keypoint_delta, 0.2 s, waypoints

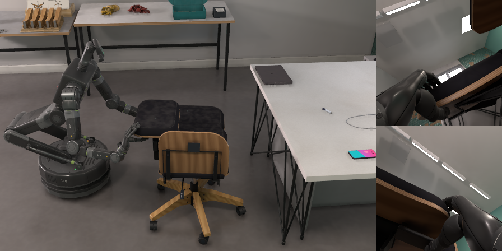R -280 1446 2252, 94 -30 16, -30 -95 -5, 96, tips 15 -14 122, 21 108 123, 4 99 125, -13 101 121, -28 103 103. L -103 1667 2876, 97 8 -24, -8 100 2, 56, tips 15 -10 124, 21 -81 125, 4 -81 125, -13 -79 122, -27 -83 111. Base. Camera 2197, 0 53 85, 100 -1 0

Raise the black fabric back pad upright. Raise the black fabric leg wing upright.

R500500500t500501500i500499501m500495500r500494500l500499501 L500501500501483500499518501t501480498i500508499m500503499r500502500l499504498 B500500500
